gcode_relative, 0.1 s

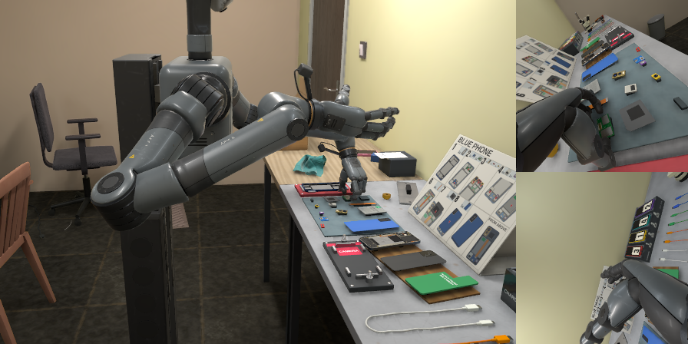R 433 -251 432, 61 77 17, 76 -51 -42, 96, tips 17 -13 122, 29 106 123, 6 107 125, -18 107 121. L 528 257 16, -6 0 -100, -36 93 2, 28, tips 17 -16 108, 27 -77 109, 6 -44 75, -13 -40 67. Base. Camera 160 -1278 610, 3 95 -31, 100 -3 1

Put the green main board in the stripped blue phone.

T2 G91 G1 X-0.2 Y-0.2 Z-0.9 A0.0 B0.0 C0.0 S28.6
